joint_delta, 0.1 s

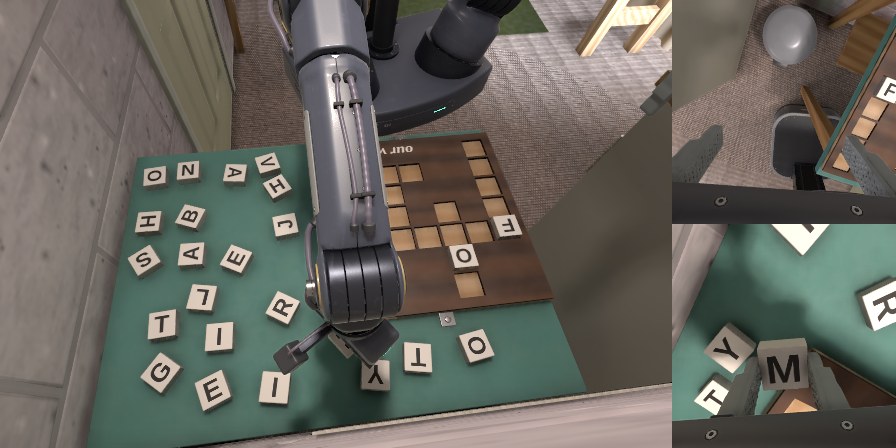R joints 2 48 -22 57 -3 72 54, 599 -365 70, 0 0 -100, -93 -36 0, 41. L joints -17 24 -7 73 -17 87 13, 501 200 245, 0 0 -100, 0 -100 0, 110. Torso joints 481. Base. Camera 697 -434 615, -44 20 -88, 38 92 1

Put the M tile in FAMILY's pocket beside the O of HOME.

R437450515614468455457492 B500500500
